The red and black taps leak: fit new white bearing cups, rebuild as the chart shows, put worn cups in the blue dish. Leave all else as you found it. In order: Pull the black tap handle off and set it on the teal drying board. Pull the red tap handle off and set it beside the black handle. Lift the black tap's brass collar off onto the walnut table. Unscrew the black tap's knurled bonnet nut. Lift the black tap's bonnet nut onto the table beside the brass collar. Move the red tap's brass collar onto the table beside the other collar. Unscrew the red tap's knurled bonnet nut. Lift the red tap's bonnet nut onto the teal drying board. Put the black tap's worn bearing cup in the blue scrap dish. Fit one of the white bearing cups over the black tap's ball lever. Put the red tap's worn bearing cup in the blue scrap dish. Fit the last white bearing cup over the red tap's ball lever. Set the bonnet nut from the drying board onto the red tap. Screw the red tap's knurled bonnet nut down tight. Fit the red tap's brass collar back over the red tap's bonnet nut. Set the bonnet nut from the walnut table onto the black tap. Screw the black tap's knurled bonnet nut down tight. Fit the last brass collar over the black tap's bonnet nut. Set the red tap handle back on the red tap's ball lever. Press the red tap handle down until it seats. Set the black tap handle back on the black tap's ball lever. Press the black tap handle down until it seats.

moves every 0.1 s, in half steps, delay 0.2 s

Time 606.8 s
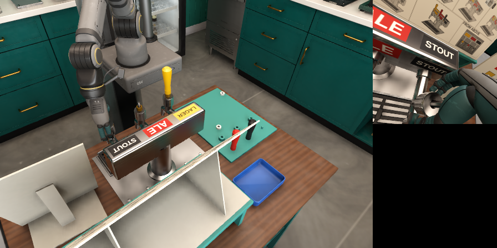C544 R444635384501595532497532405045t513510605i520568606m506568606e445552466

R494498502498650501500
R494498502499650503500
R495500504499650503500
R496500506501650502500
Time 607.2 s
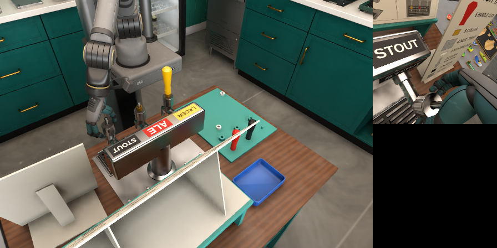C544 R444635384526595518423532445045t513510605i520568606m506568606e453553465

R499500507501650502500
R500500506501650502500e525538460
R503500507501648502500
R503500507501648502500
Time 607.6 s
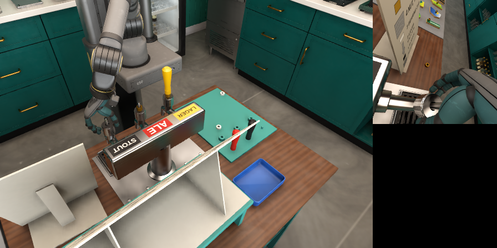C544 R443635384531595497406532509045t513510605i520568606m506568606e460558460

R503500507501642502500
R503500503501604502500
hold
hold
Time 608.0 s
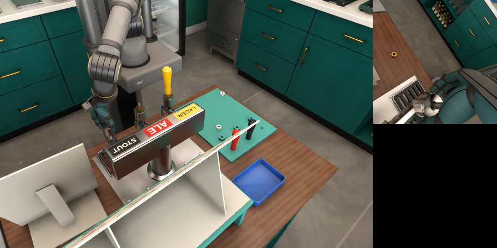C544 R444635384520595477437531572045t513510605i520568606m506568606e461564454

hold
hold
hold
Rt500503500i500497500m500497500
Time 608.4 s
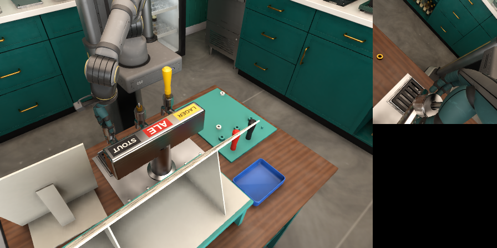C544 R444635384517595475445530578045t513510605i520568606m506568606e461565453

R498498501499498498500t500505500i500495500m500495500
R498498501499494498500i500495500m500494500
R498498501499488498500t500505500i500494500m500494500
R498500501500472500500t500499500i500494500m500494500
R499500498500452500500t500499500i500494500m500494500
R498500496500418500500t500503499i500498499m500498499
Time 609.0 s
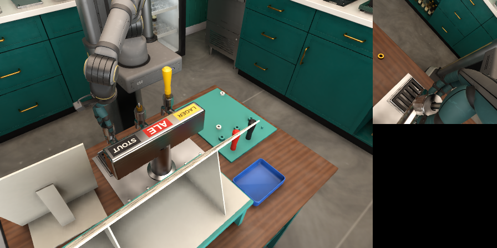C544 R443635384520595476441531574035t513514605i520561606m505562606e461564454

R498498494500388500500t500512498i499497499m500497498
R499498492500366500500t501518496i499494498m500495497
R499498492500356500500t501517496i499492498m500493497
R499498492500354500500t500516497i499491498m500492498
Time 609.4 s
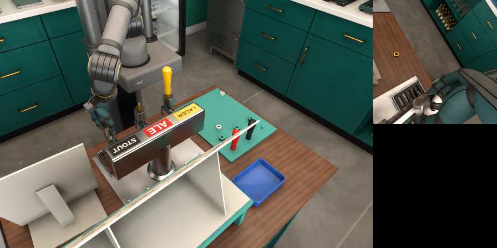C544 R443635384529595489412531535032t513516604i520560605m505561605e460560458

R501498493500352500500t500511499i499494499m500494499
R501498493500352500500
R504498494498352501500
R505498496498352501500t499513497i499493498m500493498
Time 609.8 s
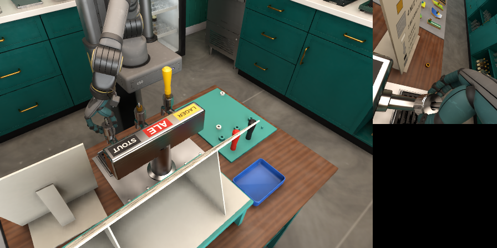C544 R443635384530595511410532470032t513516604i520560605m505561605e456554463

R506498498498352501500t499515497i499492499
R506498498500352500500t499516496i499491498m500492497
R506498500500352500500
R506500500500350500500m500491497
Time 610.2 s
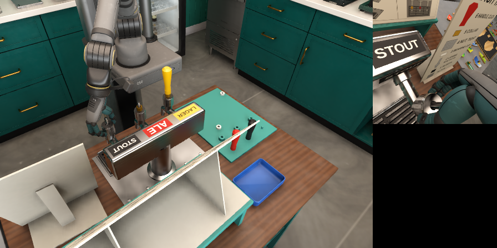C544 R444635384512595529460531414031t514517605i520560605m505561605e449551466

R505500502499350498500
R505498502501350497500
R504498505501352497500
R504498505502352499500
